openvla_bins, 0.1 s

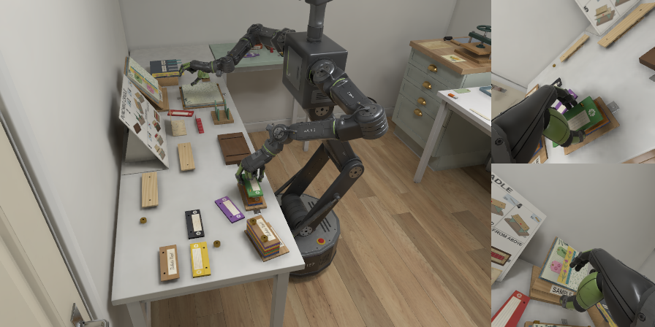R -300 -434 1848, -68 57 47, -73 -57 -37, 60, tips 15 10 124, 24 84 126, 7 84 125, -10 41 66, -21 39 60. L 20 62 1356, -3 83 56, 97 -10 20, 50, tips 15 -13 125, 24 -78 125, 6 -79 125, -10 -42 59, -21 -40 53. Base. Camera 927, 1 -80 -60

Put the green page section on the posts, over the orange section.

128 128 128 128 128 128 159 128 128 128 128 128 128 128 128 128 128 128 128 128 128 128 128 132 131 128 129 127 95 128 128 128 128 128 128 128 128 128 128 128 128 128 128 128 128 128 128
